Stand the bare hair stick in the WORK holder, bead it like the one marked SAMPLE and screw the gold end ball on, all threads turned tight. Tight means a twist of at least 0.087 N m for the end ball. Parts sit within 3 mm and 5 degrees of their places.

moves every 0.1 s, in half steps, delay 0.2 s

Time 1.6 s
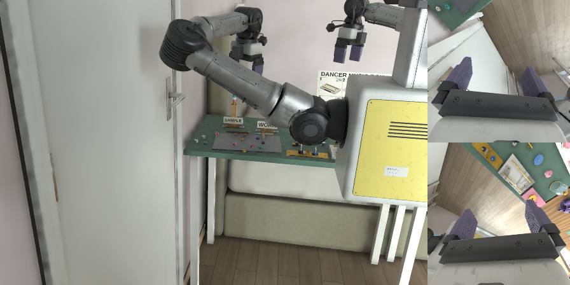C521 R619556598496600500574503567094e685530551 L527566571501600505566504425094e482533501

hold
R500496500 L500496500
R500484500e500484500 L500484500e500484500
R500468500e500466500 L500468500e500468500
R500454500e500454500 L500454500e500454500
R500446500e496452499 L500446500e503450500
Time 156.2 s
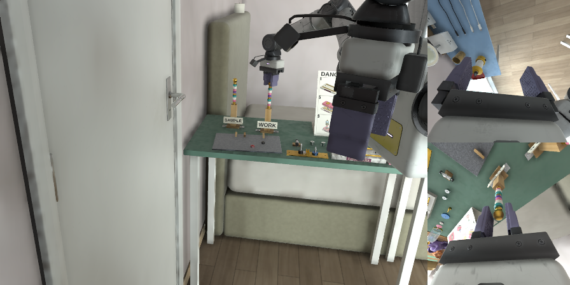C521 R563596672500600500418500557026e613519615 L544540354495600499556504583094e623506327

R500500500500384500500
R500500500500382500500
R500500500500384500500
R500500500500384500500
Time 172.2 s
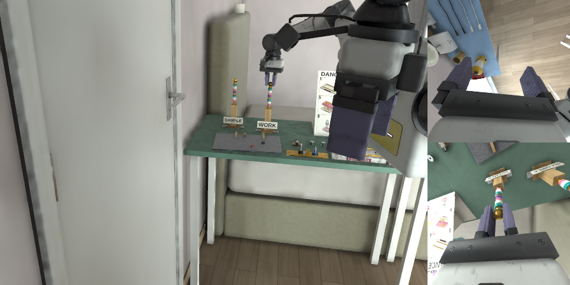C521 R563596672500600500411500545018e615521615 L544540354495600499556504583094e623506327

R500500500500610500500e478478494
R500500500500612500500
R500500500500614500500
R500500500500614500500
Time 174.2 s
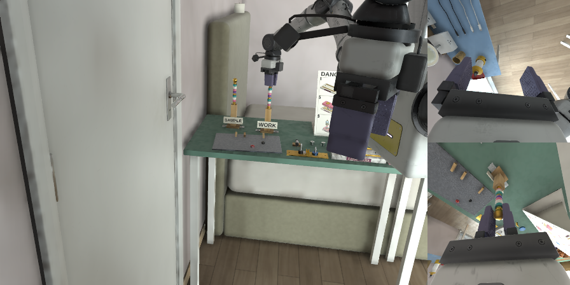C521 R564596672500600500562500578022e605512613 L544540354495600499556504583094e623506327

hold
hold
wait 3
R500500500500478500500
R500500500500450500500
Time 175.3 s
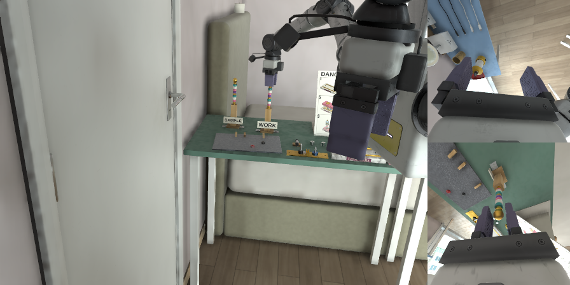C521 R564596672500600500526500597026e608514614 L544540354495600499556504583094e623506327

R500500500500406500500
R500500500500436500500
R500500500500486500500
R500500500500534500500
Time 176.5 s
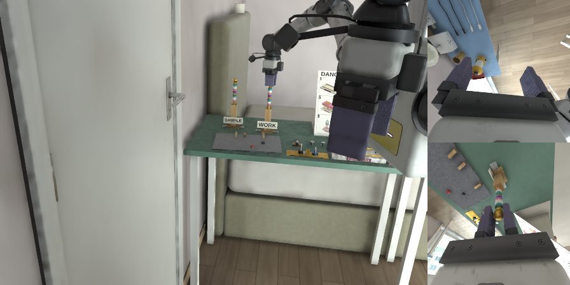C521 R563596672500600500554500584018e605512613 L544540354495600499556504583094e623506327

R500500500500490500500
R501500501500476500500
R500500500500468500500
R500500500500470500500
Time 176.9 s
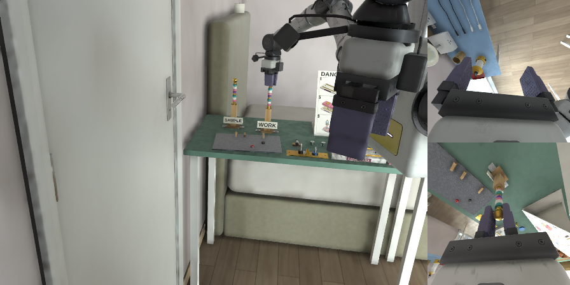C521 R563596672500600499558501581018e606512613 L544540354495600499556504583094e623506327

R500500500500480500500
R500500500500492500512
hold
hold
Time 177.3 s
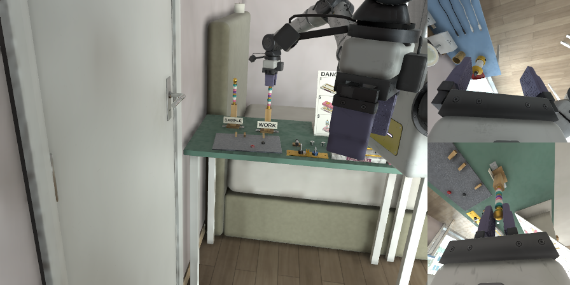C521 R564596672500600499543501590018e607513613 L544540354495600499556504583094e623506327

hold
hold
hold
hold
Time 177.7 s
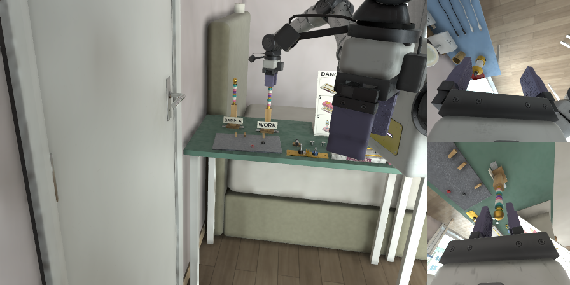C521 R563596672500600499543501590030e607513613 L544540354495600499556504583094e623506327

hold
R500480500500500500510
R500460500
R502444494
R504442480
R512446457e521440468
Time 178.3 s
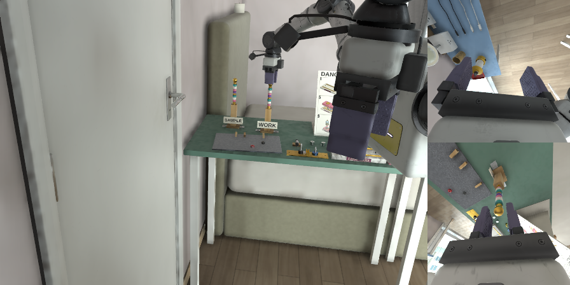C521 R564591672500600500543500590034e608509612 L544540354495600499556504583094e623506327

R519458437
R523470426
R521476425500500500500
R518482438
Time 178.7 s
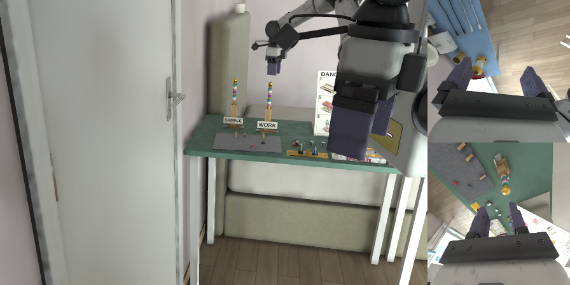C521 R566580662500600500543500590040e614497604 L544540354495600499556504583094e623506327

R512488457
R506494478
hold
hold
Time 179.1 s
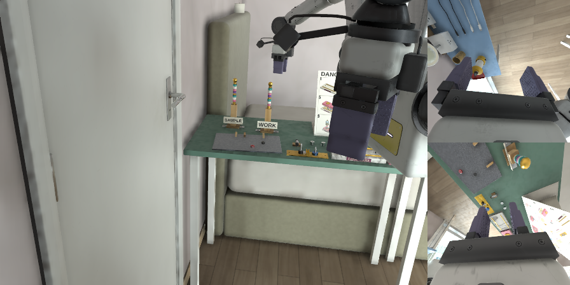C521 R569577651500600500543500590040e618490598 L544540354495600499556504583094e623506327

R500500500
hold
hold
hold
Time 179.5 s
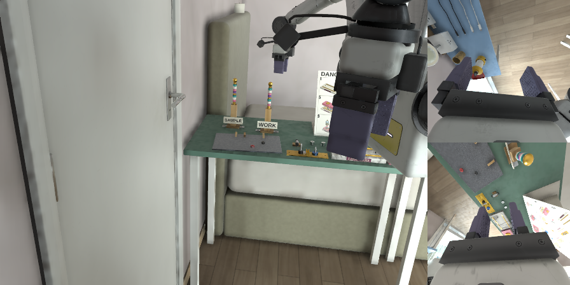C521 R570577650500600500543500590040e618490598 L544540354495600499556504583094e623506327

hold
hold
hold
hold
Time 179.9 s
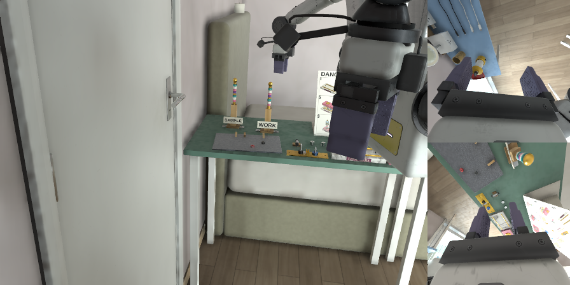C521 R570577650500600500543500590040e618490598 L544540354495600499556504583094e623506327

done
